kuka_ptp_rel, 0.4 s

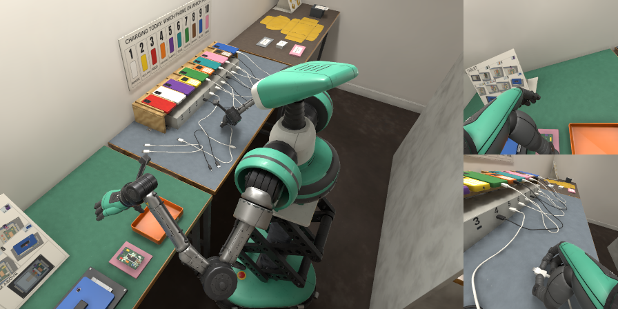R joints 81 64 -100 125 33 -100 166, 451 -305 21, 43 1 -90, 0 -100 -1, 2, tips 18 34 106, 18 58 108, 6 45 63, -10 42 56, -22 42 51. L joints 6 54 33 124 53 -96 36, 436 428 204, 7 -16 -98, -91 -42 0, 96, tips 15 12 123, 21 -106 124, 4 -106 125, -13 -107 122, -28 -104 102. Torso joints 228. Base. Camera -66 763 1014, 27 -64 -72, -89 -45 6

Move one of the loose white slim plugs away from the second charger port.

R: PTP_REL {A1 -2.83, A2 6.38, A3 -1.98, A4 2.80, A5 -4.91, A6 4.51, A7 0.04}
R: GRIP(0.0)
R: SET_thumb({thumb_x -0.8, thumb_y -7.9, thumb_z 5.0})
R: SET_index({index_x -1.9, index_y 7.0, index_z 5.0})
R: SET_middle({middle_x 0.0, middle_y 1.3, middle_z -0.6})
R: SET_ring({ring_x 0.4, ring_y 0.9, ring_z -0.8})
R: SET_little({little_x -0.6, little_y 0.8, little_z -1.3})
